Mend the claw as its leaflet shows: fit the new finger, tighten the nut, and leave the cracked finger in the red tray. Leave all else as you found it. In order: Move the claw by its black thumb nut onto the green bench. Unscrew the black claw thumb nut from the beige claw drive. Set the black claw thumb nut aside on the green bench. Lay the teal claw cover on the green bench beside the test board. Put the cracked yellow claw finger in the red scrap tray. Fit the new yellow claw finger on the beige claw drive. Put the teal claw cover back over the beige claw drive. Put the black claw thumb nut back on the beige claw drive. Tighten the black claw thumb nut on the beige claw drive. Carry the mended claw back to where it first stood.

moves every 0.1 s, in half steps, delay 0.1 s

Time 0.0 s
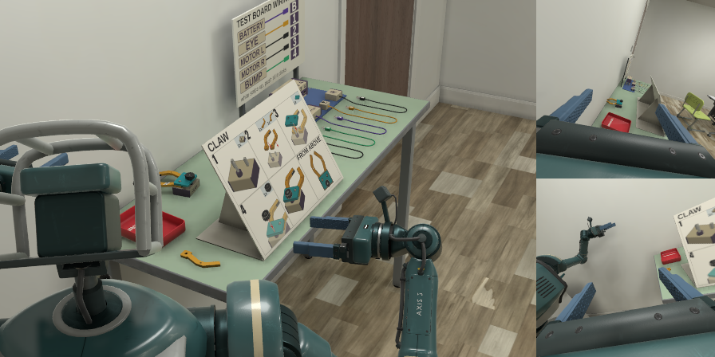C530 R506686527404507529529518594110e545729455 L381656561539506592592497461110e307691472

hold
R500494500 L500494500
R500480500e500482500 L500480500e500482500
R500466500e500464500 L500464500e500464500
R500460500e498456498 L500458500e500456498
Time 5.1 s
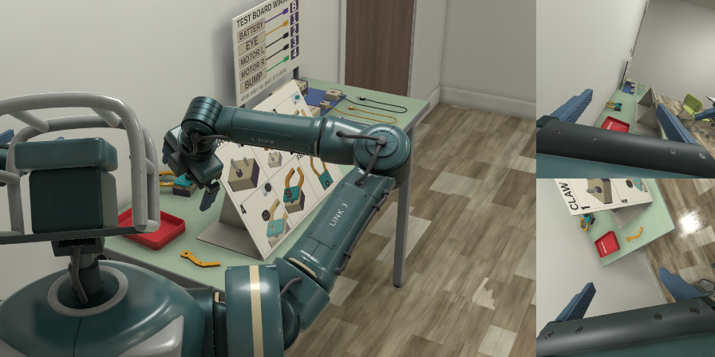C530 R453669549477584550558553438110e536629495 L381648561539506592592497461110e307682472

R546484523508536503500e501466468
R544484520508532503500e503472470
R540484518508530505500e501474472
R537486514508526505500e502478476
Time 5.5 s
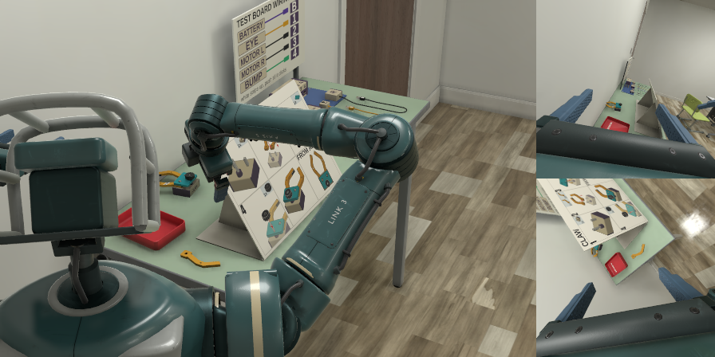C530 R463666553489580559539558428110e536622488 L381648561539506592592497461110e307682472

R531488511506520503500e502482480
R525490509504516502500e500488484
R518492506504512502500e499492488
R510494503502508502500e501494492
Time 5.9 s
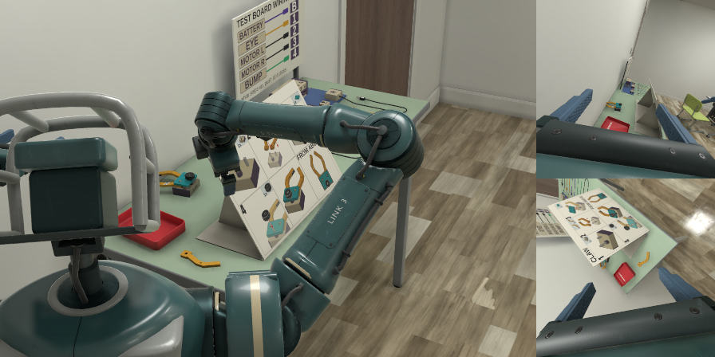C530 R469663556496577563526562426110e536618483 L381648561539506592592497461110e307682472

hold
R502500500
hold
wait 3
B500497503
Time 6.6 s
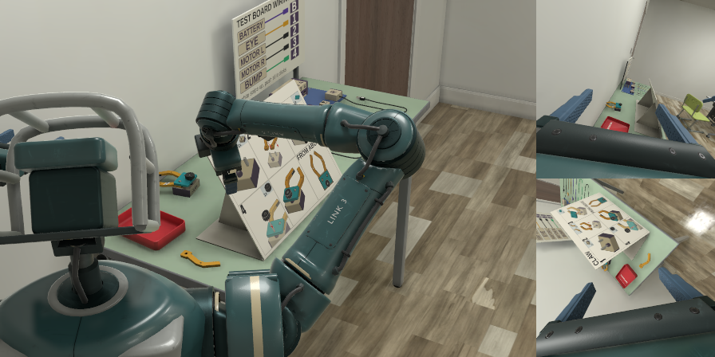C530 R470663556497577564524563426110e536617482 L381648561539506592592497461110e307682472

B501494506
B501490508
B502487510
B502484513
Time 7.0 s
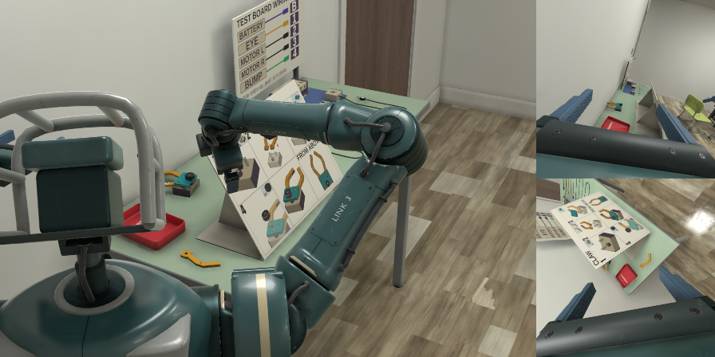C530 R471663557496577564525563426110e538617484 L382648560538506592593496462110e309682470

B502482516
B502479518
B503476521
B504474523
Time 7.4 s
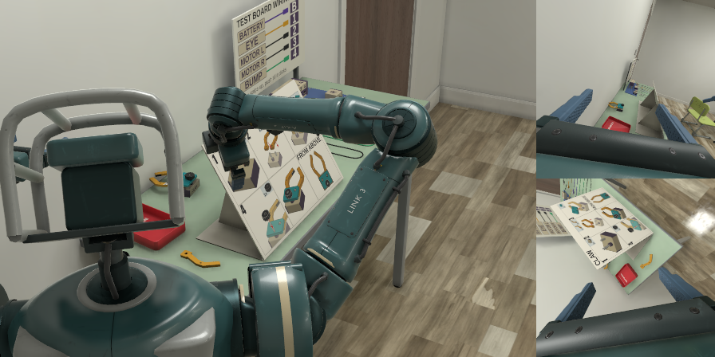C530 R472663560493577564529563428110e543617490 L384648559533506594594496467110e314682466

B504472525
B504469526
B504467528
B504465530
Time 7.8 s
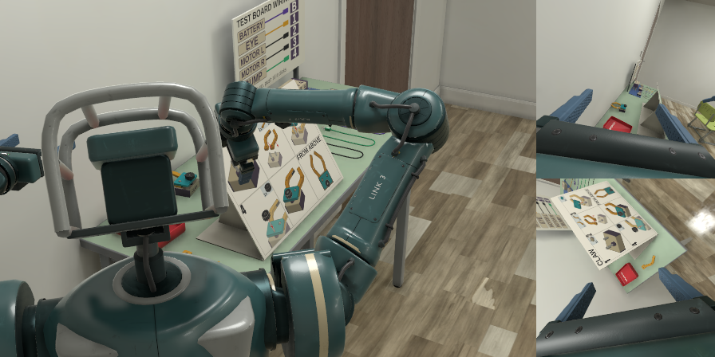C530 R475663565488577563534563430110e550617500 L386648557526506596596496474110e324682460

B505464531
B505463532
B505462533
B505460534
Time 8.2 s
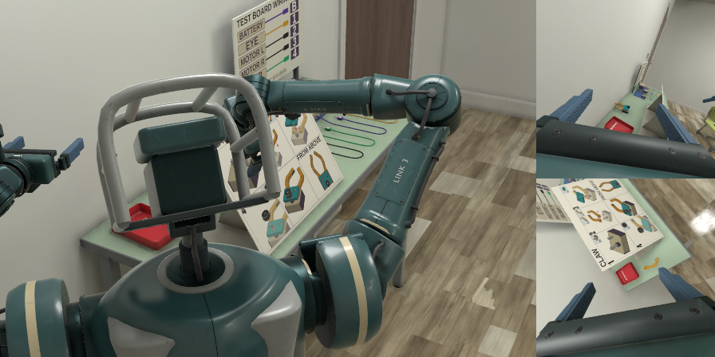C530 R477663571482577561541563433110e558617513 L390648555517506598598497483110e336682453

B506459535
B506459535
B506460535
B506460535
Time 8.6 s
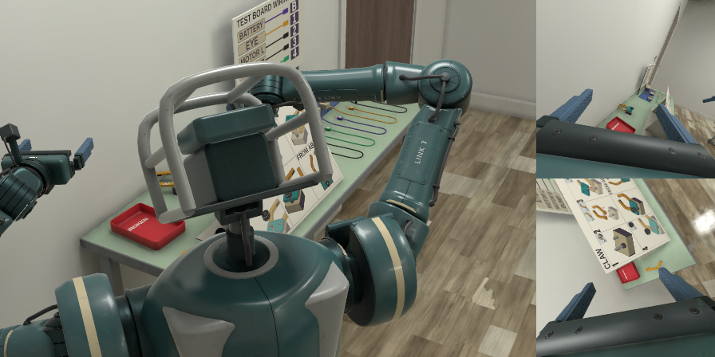C530 R479663578476577559547563438110e565617529 L394648554507506600600497493110e351682446

B505460535
B505460535
B505460534
B506461533
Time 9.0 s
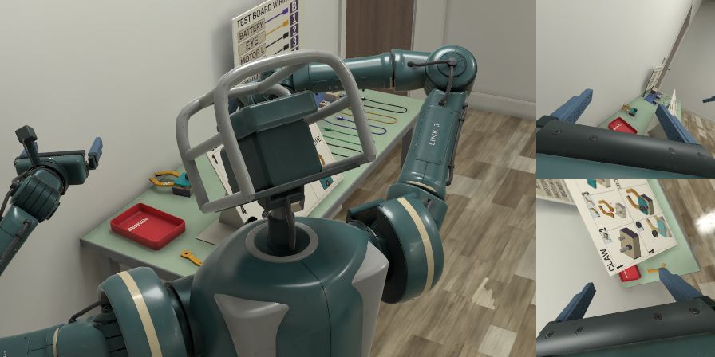C530 R481663586470577556553563443110e571617545 L398648552497506600600497503110e367682441

B505463531
B505465530
B504467529
B504469528
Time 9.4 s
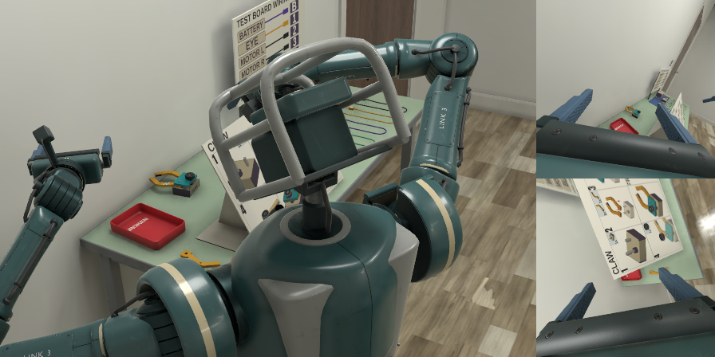C530 R481663593464577553559563449110e576617565 L403648552487506599599497514110e385682437

B504470526
B504472523
B503475521
B502478519
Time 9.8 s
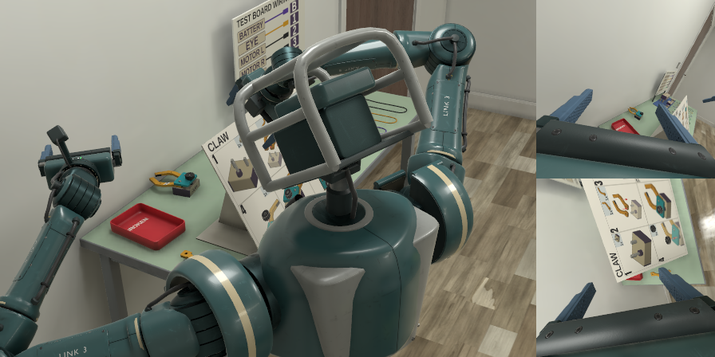C530 R481663598461577551562563453110e577617574 L406648552480506598598497520110e394682436

B502481517
B502483515
B502486512
B501489509
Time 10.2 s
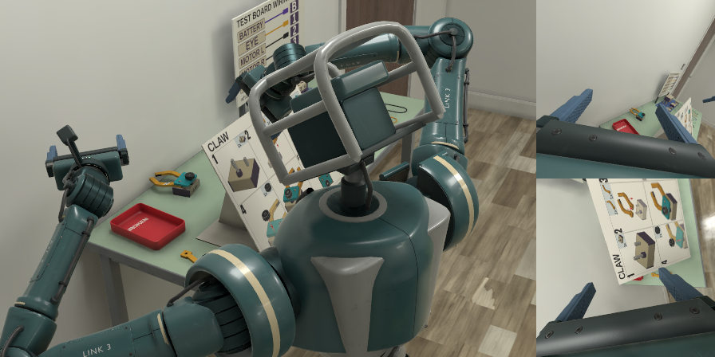C530 R481663601459577549564563456110e578617582 L408648552476506597597497525110e402682436

B501492507
hold
B500498502
B500497503
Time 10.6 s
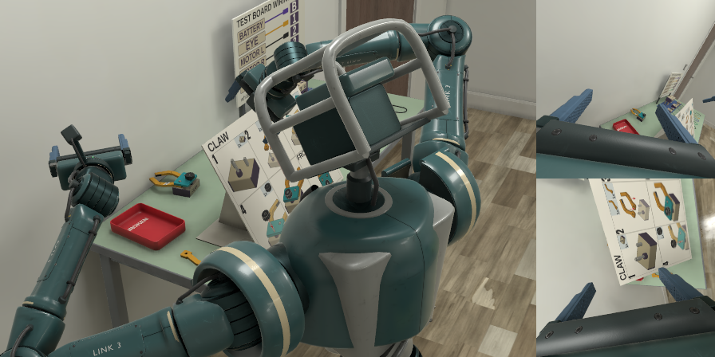C530 R481663603458577548565563457110e578617586 L408648552474506596596497526110e405682436

B500493506
B501488510
B501483514
B501479518
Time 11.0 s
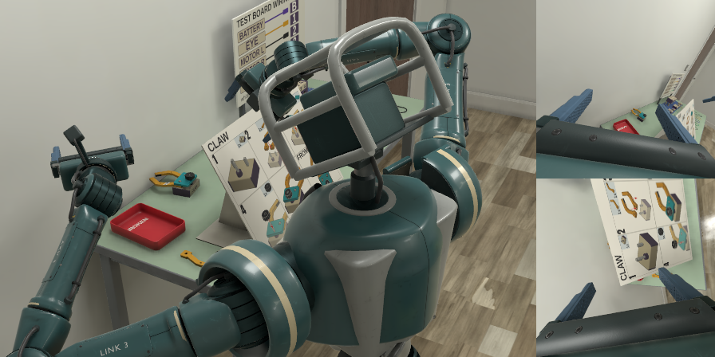C530 R481663604457577547566563459110e579617591 L409648551471506596596496529110e410682435

B501476521
B501472524
B502469527
B502466530
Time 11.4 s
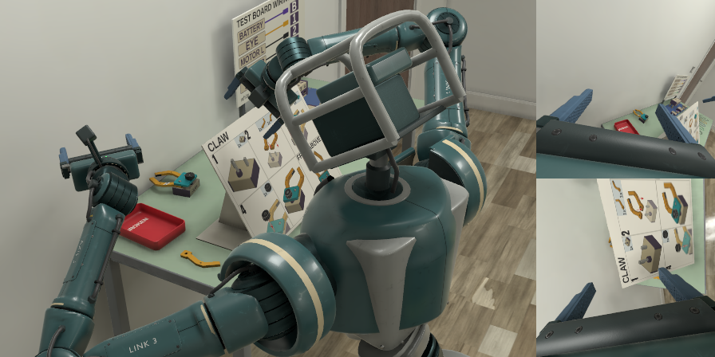C530 R480663608454577544568563463110e579617598 L413648551466506594594496534110e418682435

B502464531
B502463532
B503462533
B503461535
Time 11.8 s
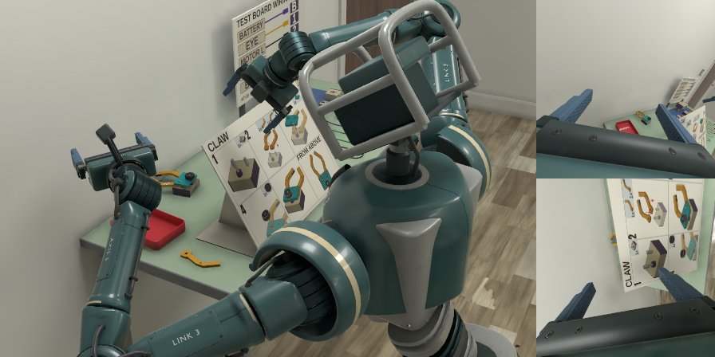C530 R480663614450577540571563469110e579617613 L417648550457506590590497543110e433682436

B502461535
B502462534
B502463532
B502465531
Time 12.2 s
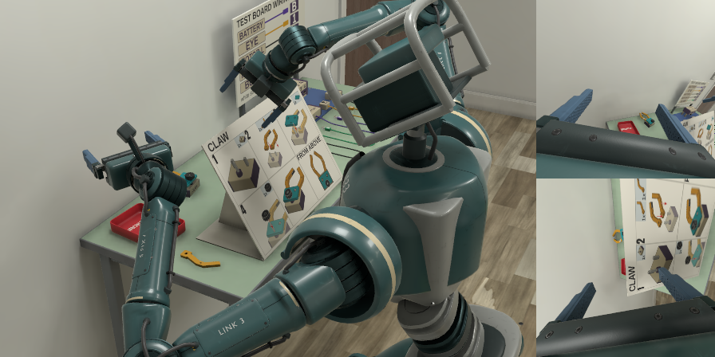C530 R478662619446577535574563476110e577617629 L422648550449506586586497552110e449682438

B502467529
B502469527
B502472524
B501476521
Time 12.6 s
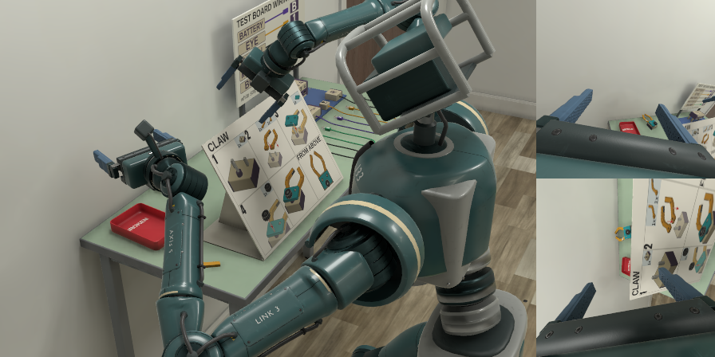C530 R476663624444577530576563483110e574617642 L426648551442506581581497559110e463682441

B501480518
B501484514
B501488510
B500493506
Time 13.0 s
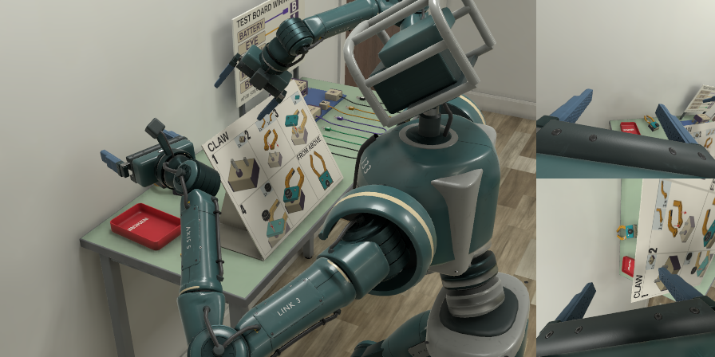C530 R475663627442577527577563486110e571617651 L429648551438506578578497563110e472682444

hold
B501497502
B503492505
B506485509
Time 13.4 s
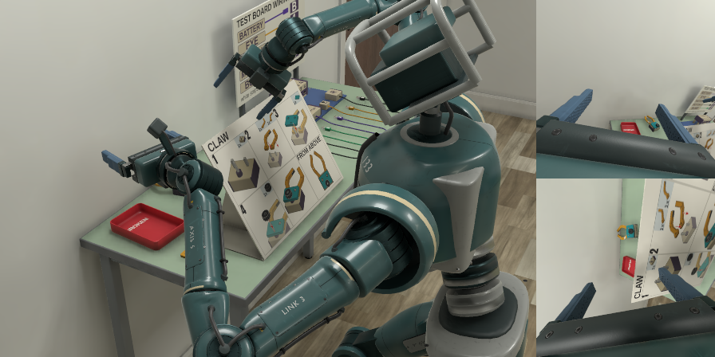C530 R474662628442577527577563487110e570617653 L429648551437506577577496563110e474682444

B508480512
B511475514
B512471517
B514468519
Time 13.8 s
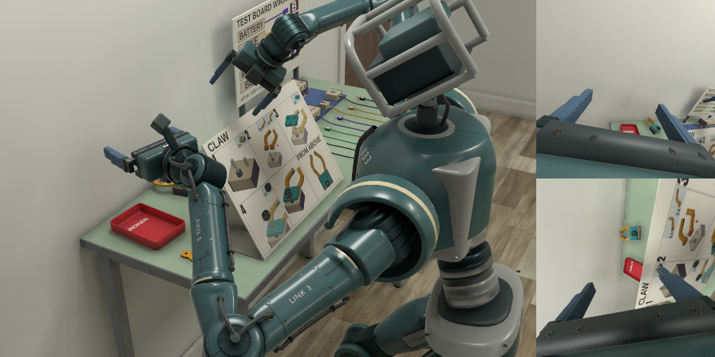C530 R472662634441577525577563490110e567617661 L429648556434506575575496566110e477682450

B515466521
B515464522
B516463522
B516463522
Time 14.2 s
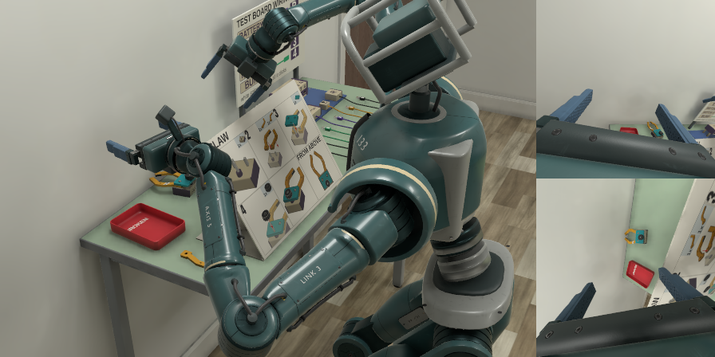C530 R466663643440577521578563495110e560617676 L428648563430506571571496571110e483682460

B516464522
B514466521
B513468519
B512472517
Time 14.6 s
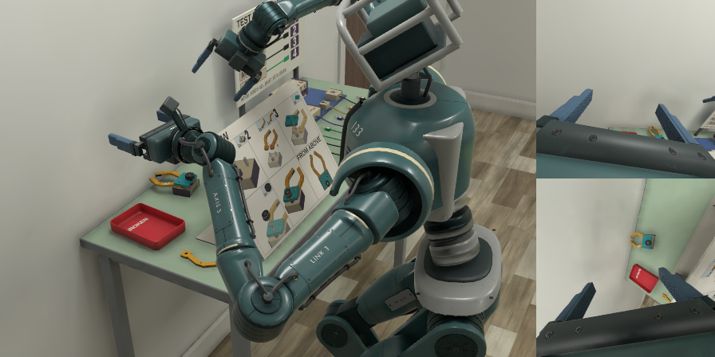C530 R460663653438577517578563500110e551617691 L427648571425506566566497575110e488682471

B511476514
B508480512
B506485509
B504491505
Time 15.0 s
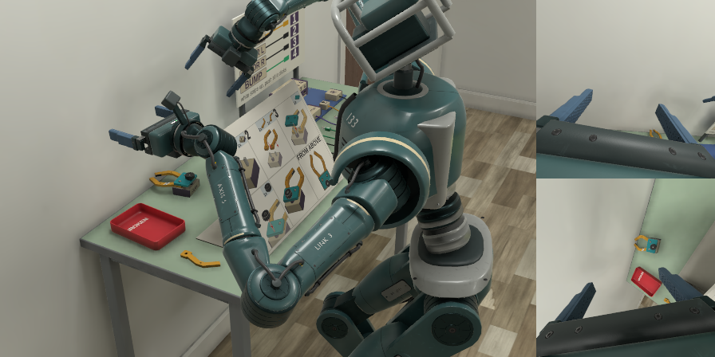C530 R455663660438577514578563503110e544617704 L426648576423506563563497578110e492682480

hold
hold
hold
hold
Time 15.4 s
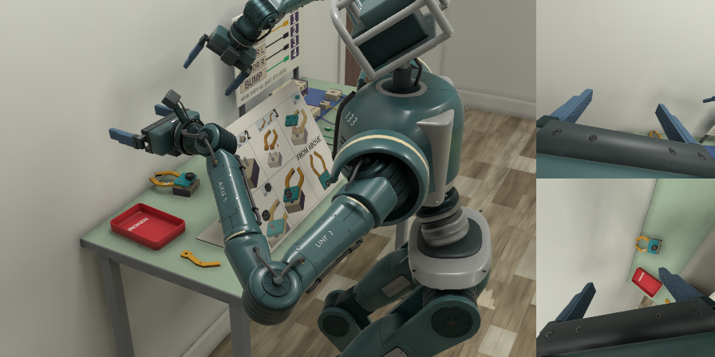C530 R455663660438577514578563503110e543617704 L426648576422506563563497578110e492682481

hold
R496510501499502496460 L504502501497500496470
R492522503497506492460 L511506502495498493500
R485542507493510485460 L518510507490496488500
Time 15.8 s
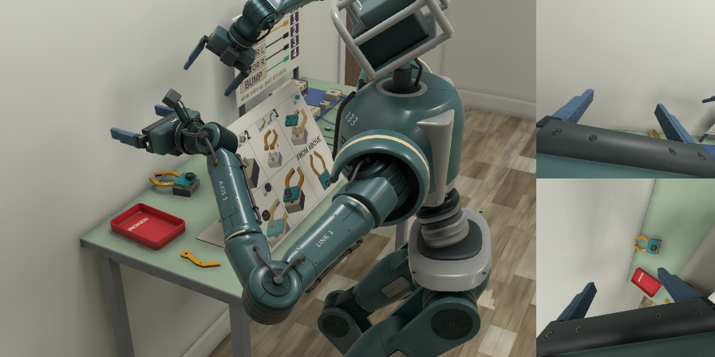C530 R454664660439578514579561502102e543617704 L427648576422508563563496578102e491682481

R479558510490514477460 L524514510487496484500
R475572510487518472460 L528514511484496480500
R473576511485520470460 L528516509484496478500
R473578511487520470465 L530516511484496478500
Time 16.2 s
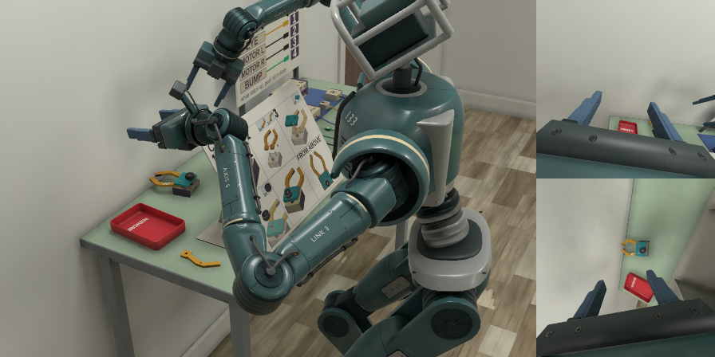C530 R450676662455588513588547488066e534620702 L432651578422523558559497580080e488679483

R474578513487520470500 L530518511484496478500
R473578511487518470500e443534478 L530516511482496479500
R473578511487518470500 L530514509482494479500
R473576509487520472500 L530514509484494478500
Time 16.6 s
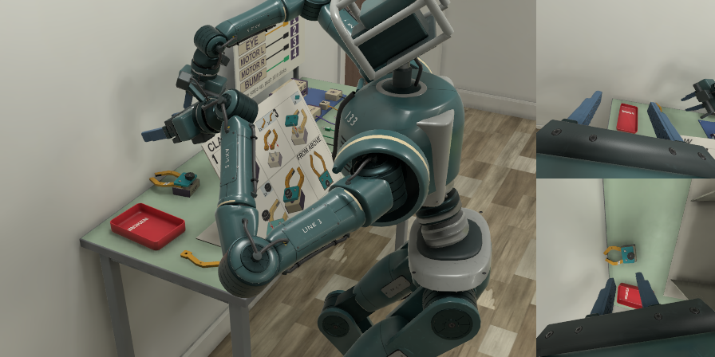C530 R444693665477597509593524472036e522627698 L438654580425542552556498583080e482674488

R475576508487520472500 L530516509484496478500
R479580508488516476500 L530516509484496478500
R485582505491512481500 L528514509484496480500
R491578504496508491500 L524510508489496486500
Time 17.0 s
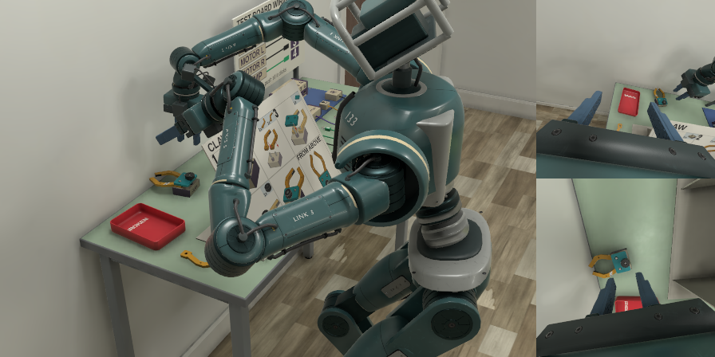C530 R439710666497600501591503458036e510638693 L444658582431558543553499585080e477669495

R496570501499504496500 L515506503492498491500
R498554500 L506502501495498495500
R500538500
R500518500
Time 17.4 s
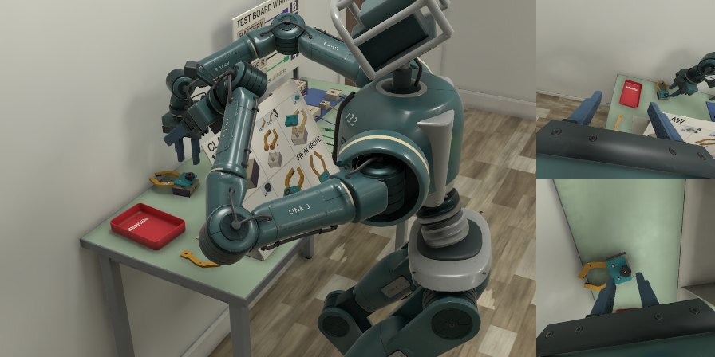C530 R438723666501600500590499456036e506646692 L447659583434564539551501586080e474666500

hold
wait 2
R500500500
R500504500500498500500
R498510500500494500500
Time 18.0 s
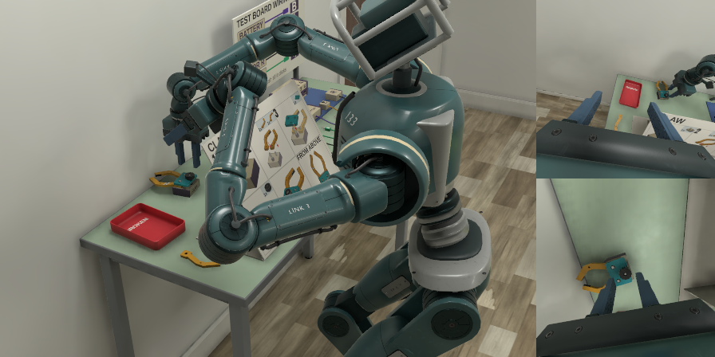C530 R438724666501600500590499456036e505648692 L447659583434564539551500586080e474666500

R498518498500490502500
R498526498500486502500
R500532498500488500500
R498532498500492500500
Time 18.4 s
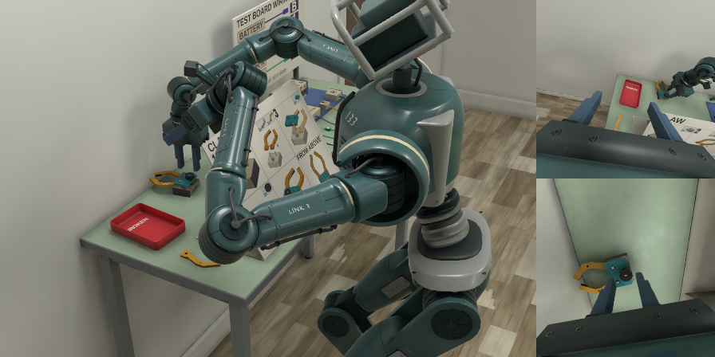C530 R438729666500600500593500463036e504650692 L447659583434564539551500586080e474666500

R498526500
R500520500
R500512500
hold
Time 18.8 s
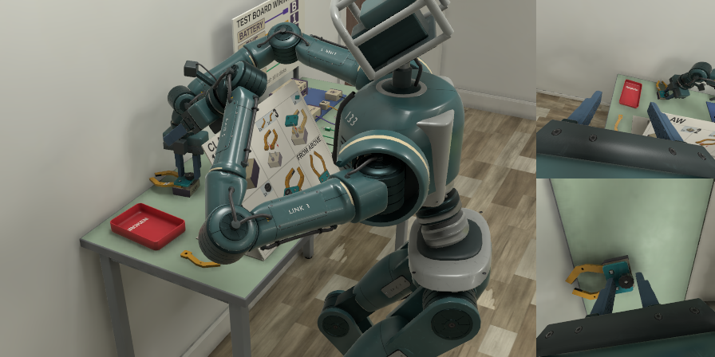C530 R438733666500600500594500465036e504653691 L447659583434564539551500586080e474666500

hold
hold
R500500500500500500464
hold
hold
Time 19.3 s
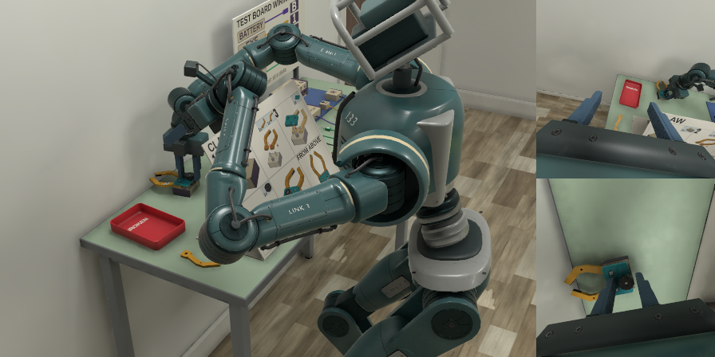C530 R438734666500600500594500465031e504653691 L447659583434564539551500586080e474666500

hold
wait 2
R500494500
R500484500
R502466502500498500500
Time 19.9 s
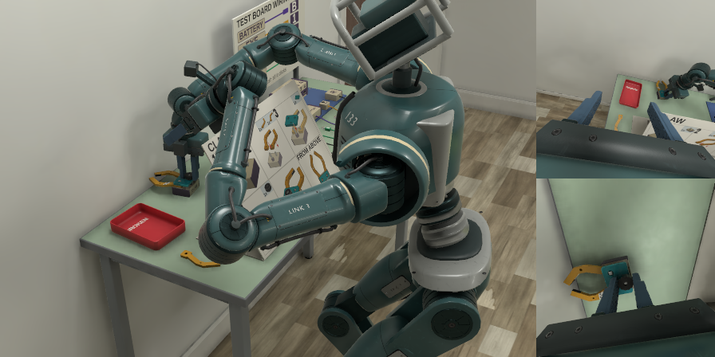C530 R438734666500600500594500465025e504653691 L447659583434564539551500586080e474666500

R509448505500494500500 L502500500
R518444511500488500500
R530452519500482500500
R537464526500478500500
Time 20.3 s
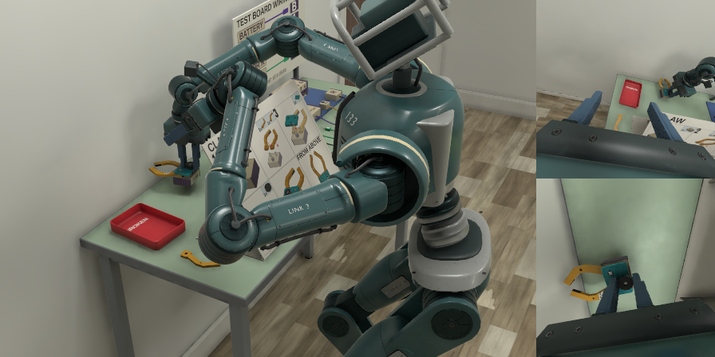C530 R440725667500600500595500470025e507648694 L447659583434564539551500586080e474666500

R539472528500476500500e537476534
R534478522500478500500e531480527
R523486514500484500500
R514492508500492500500
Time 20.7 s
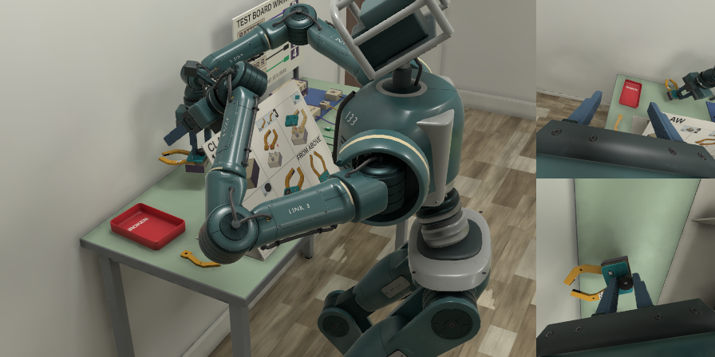C530 R447719672500600500599500486025e514643700 L447659583434564539551500586080e474666500

R505496503
hold
hold
hold
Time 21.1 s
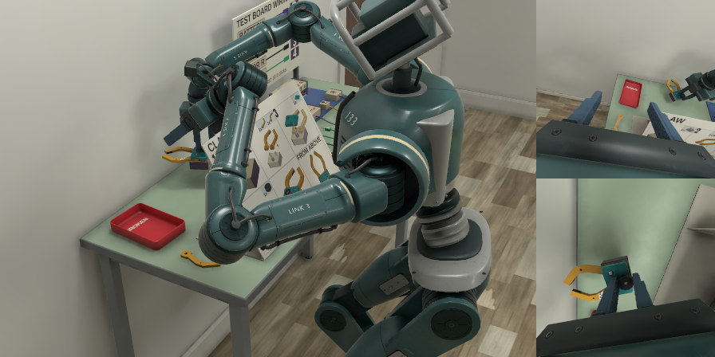C530 R449718673500600500599500489025e516642702 L447659583434564539551500586080e474666500

hold
B497497492
B493490476
B487483458
B483477444
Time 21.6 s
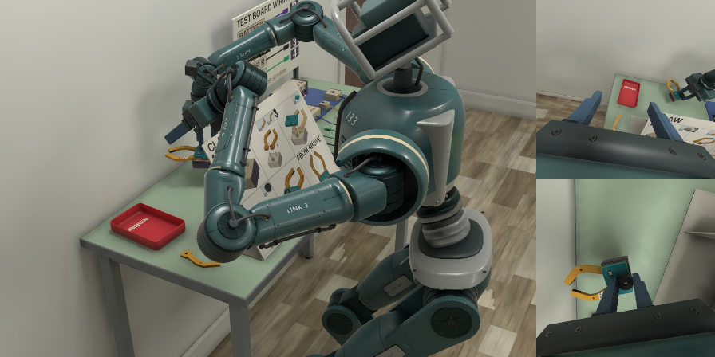C530 R453718677500600500599500486025e520642704 L448659587435564541553500585080e473666504

B480473436
B479472433
R500498500500498500500 B480474437
B483479447
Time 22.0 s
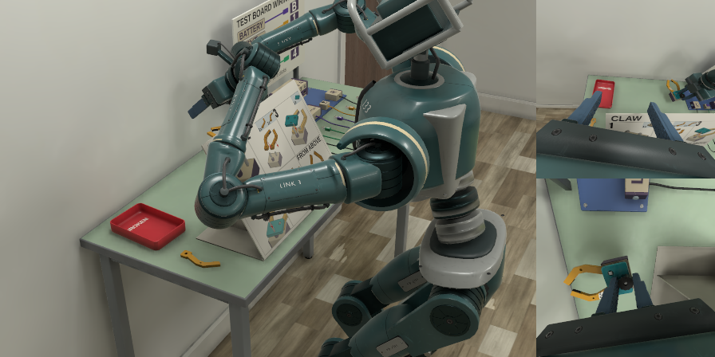C530 R480718705500600500595500469025e552642719 L460659617443564551568500574080e470666530

R499498498 B488485462
B494492479
B496496492
B491493495
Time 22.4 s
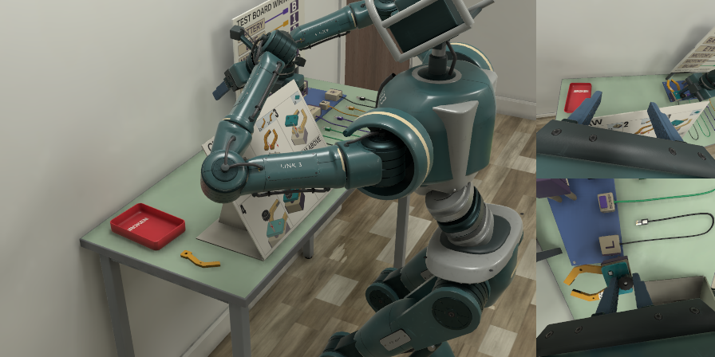C530 R502718720499600500591500458025e574642726 L471659635450564558576501565080e470666548

B482486490
B472478484
B464473479
B458469476
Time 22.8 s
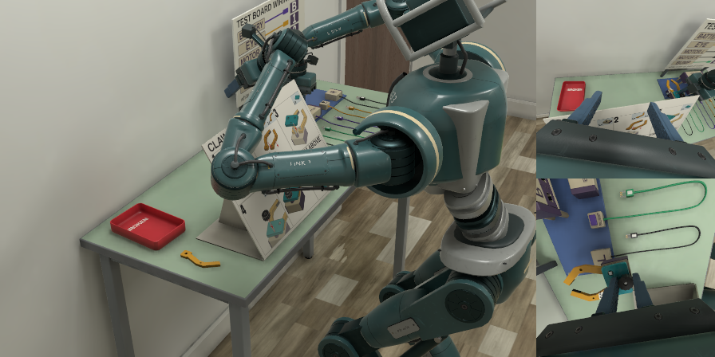C530 R513718723500600500590500456025e586642727 L480659639452564559578500563080e477666552

B456467474
B456466474
B458468475
B462472478
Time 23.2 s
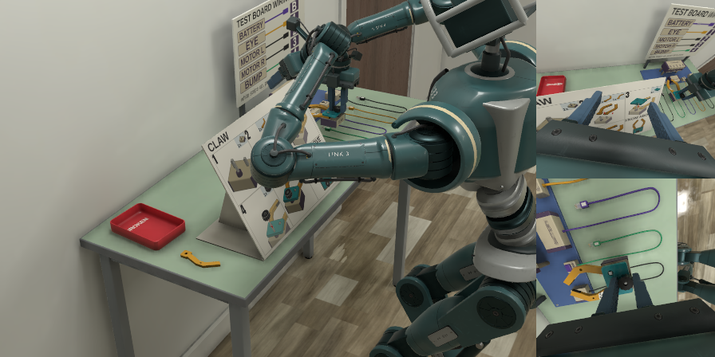C530 R545718730500600500586500449025e617642728 L506659648456564563582500557080e496666562

B468476481
B476482486
B486489491
hold
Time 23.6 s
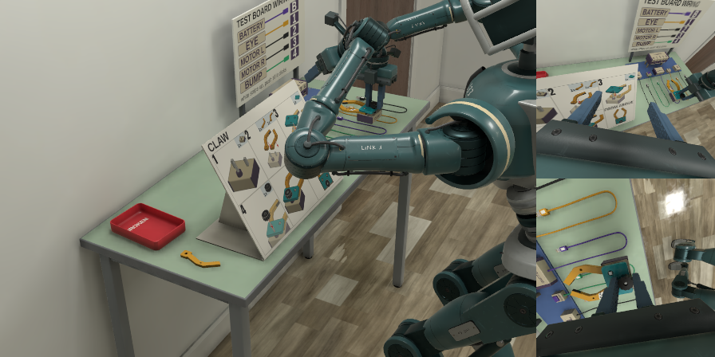C530 R570718734499600500583500445025e642642728 L526658654459564565585501552080e511666568

hold
hold
hold
hold
